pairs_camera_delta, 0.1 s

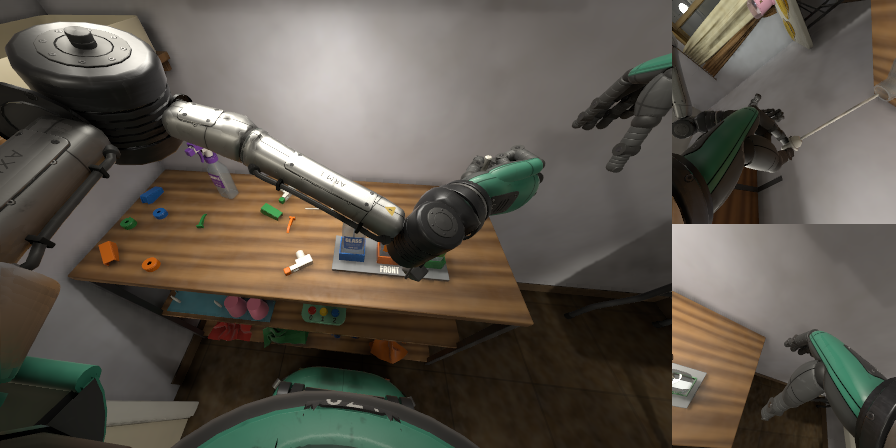R 398 -127 338, 2 62 78, 28 -75 59, 96, tips 15 -12 123, 21 106 124, 4 106 125, -13 107 122, -28 104 102. L 236 -96 354, 24 -71 66, -97 -18 16, 0, tips 16 -39 124, 16 -58 125, 7 -45 62, -10 -43 56, -22 -41 51. Base. Camera 546, -1 -62 -78

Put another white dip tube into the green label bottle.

R: position x=+0 y=+0 z=+0 thumb thumb_x=+0 thumb_y=+0 thumb_z=+0 | L: position x=+1 y=+17 z=+21 rotation rx=-0.1 ry=-0.1 rz=+0.0 thumb thumb_x=+1 thumb_y=-10 thumb_z=-4 index index_x=+2 index_y=+11 index_z=-4 middle middle_x=+0 middle_y=+1 middle_z=+0 ring ring_x=+0 ring_y=+1 ring_z=+0 little little_x=+0 little_y=+0 little_z=+1 | base forward=+0 left=+0 turn_left=+0.0
